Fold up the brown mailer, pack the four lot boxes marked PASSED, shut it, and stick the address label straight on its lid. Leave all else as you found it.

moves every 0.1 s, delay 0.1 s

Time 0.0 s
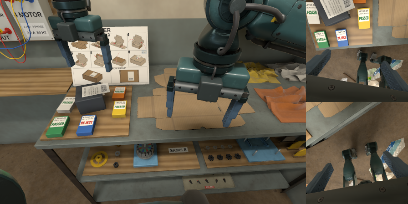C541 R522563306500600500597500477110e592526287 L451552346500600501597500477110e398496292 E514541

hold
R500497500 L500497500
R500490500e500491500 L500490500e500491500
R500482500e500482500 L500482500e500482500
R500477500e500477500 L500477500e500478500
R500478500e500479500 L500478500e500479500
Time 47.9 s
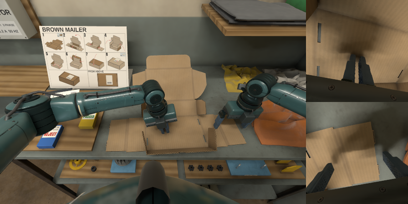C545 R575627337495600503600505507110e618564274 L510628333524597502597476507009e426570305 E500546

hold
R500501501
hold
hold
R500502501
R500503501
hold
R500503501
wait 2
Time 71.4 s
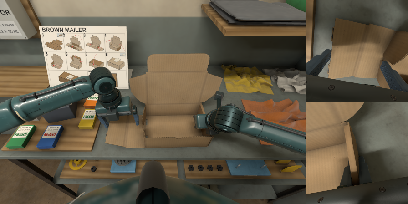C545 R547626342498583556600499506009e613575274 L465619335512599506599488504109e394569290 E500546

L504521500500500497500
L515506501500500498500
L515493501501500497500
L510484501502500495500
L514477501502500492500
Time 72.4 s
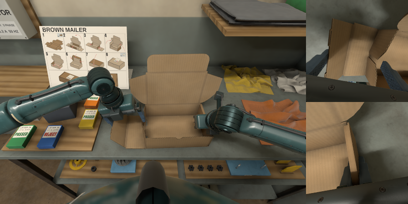C545 R547626342497583556600499506009e613575274 L478614335521597513598479504110e401570295 E500546

L531511502500500503500
L524514501
L503507501500500500500
L484498500500500501500
L484495500
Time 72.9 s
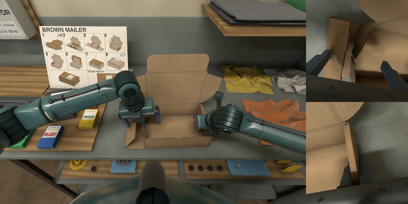C545 R547626342497583556600499506009e613575274 L486617335515598513599484504110e408571298 E500546

L494498501
hold
hold
L494509499500499502500
L490518498499499503500
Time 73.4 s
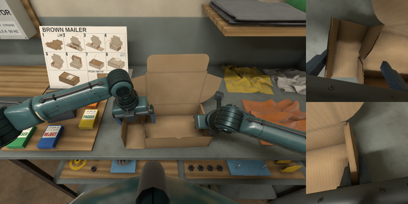C545 R547626342497583556600499506009e613575274 L483616335515598513599485504110e406571297 E500546

L494523498499499503500
L500522500500499503500e504505500
L504517500
L505510501
L508505501
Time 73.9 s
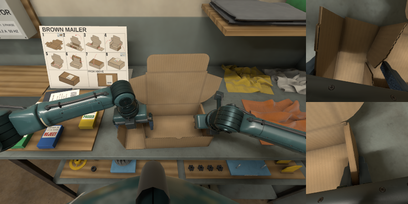C545 R547625342497583556600499506009e613575274 L481626334510599513599489505110e407574297 E500546

L512501501500500499500
L509494501500500495500
L504487501500500490500
L504481501501500485500
L504477501501500482500
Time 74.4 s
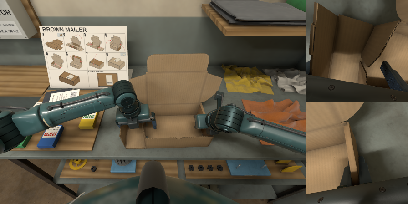C545 R547625342497583556600499506009e613575274 L484623335519597513598481506110e405574295 E500546

L506475501501501480500
L507474501501500480500
L510474502501500481500
L513475502501500483500
L516477502501500484500
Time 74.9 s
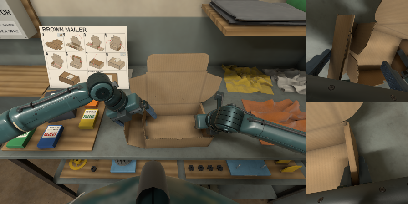C545 R547625342497583556600499506009e613575274 L487610335550586515586449505110e396575288 E500546

L515480501501500485500
L500484501500500488500
L481488500500500492500
L469502500501500492500e471495473
L467517499501500489500
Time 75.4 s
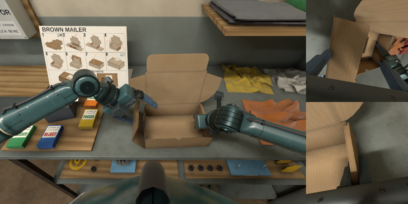C545 R547625342497583556600499506009e613575274 L485601335566573516574432504109e387575280 E500546

L475527500500500487500
L487529501500500487500
L505521501500500491500
L517511501500500494500
L515504501
